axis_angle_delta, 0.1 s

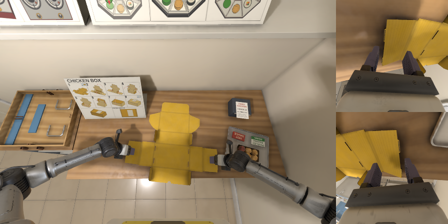R 235 -285 53, 3 29 -96, -9 -95 -29, 58. L 287 241 55, -3 -28 -96, -9 -95 29, 58. Base. Head 0 69. Camera 216 0 886, 36 0 -93, 0 -100 0

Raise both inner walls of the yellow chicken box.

right position: 0.2 0.5 -2.4; rotation: 1.00 0.00 0.00 1.0; gripper: 5.8
left position: 0.0 -0.4 -2.4; rotation: -1.00 -0.06 0.07 1.0
base: 0.0 0.0 0.0
